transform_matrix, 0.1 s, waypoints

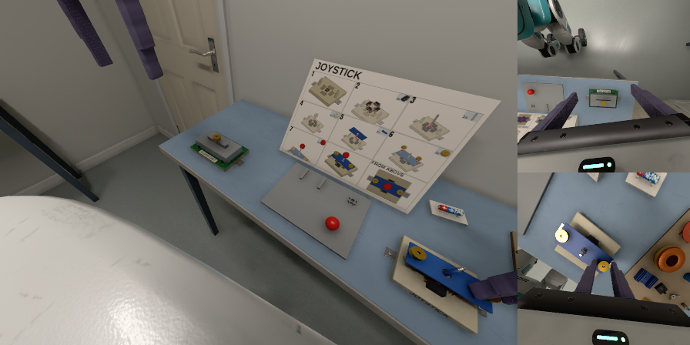R 372 -314 66, 0 0 -100, 30 -95 0, 33. L 355 415 330, 0 0 -100, 0 100 0, 128. Base. Camera 140 35 443, 59 30 -75, 45 -89 0
right matrix: 0.953 0.303 -0.004 0.372 0.303 -0.953 0.000 -0.314 -0.004 -0.001 -1.000 0.066; gripper: 0.033
left matrix: -1.000 -0.002 0.000 0.355 -0.002 1.000 -0.001 0.415 0.000 -0.001 -1.000 0.330; gripper: 0.128
base: 0.000 0.000 0.000

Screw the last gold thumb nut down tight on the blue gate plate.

right matrix: 0.984 0.180 -0.003 0.372 0.180 -0.984 -0.003 -0.314 -0.003 0.002 -1.000 0.066; gripper: 0.013
